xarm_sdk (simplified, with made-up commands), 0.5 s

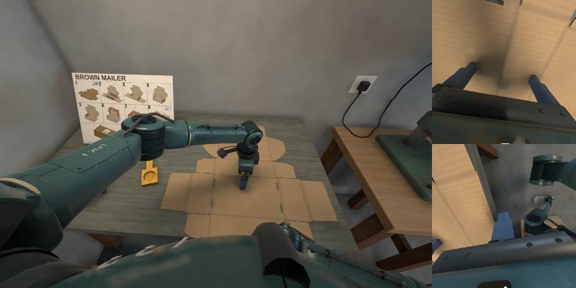R 270 -68 0, 17 4 -98, -97 -19 -17, 0. L 518 28 15, 0 0 -100, 98 19 0, 110. Base. Head 15 46. Camera 105 21 589, 67 18 -72, 26 -96 0
right.set_servo_cartesian([270.4, -67.9, -0.5, -170.0, 0.4, -78.6])
right.set_gripper_position(0)
left.set_servo_cartesian([518.4, 28.4, 14.8, -180.0, -0.2, 100.7])
left.set_gripper_position(850)
base.move(0.0, 0.0, 0.0)
head.move(15.2, 45.9)

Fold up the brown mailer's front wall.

right.set_servo_cartesian([282.2, -66.4, -0.2, -168.1, 0.4, -78.4])
left.set_servo_cartesian([518.4, 28.4, 3.9, -180.1, -0.2, 100.6])
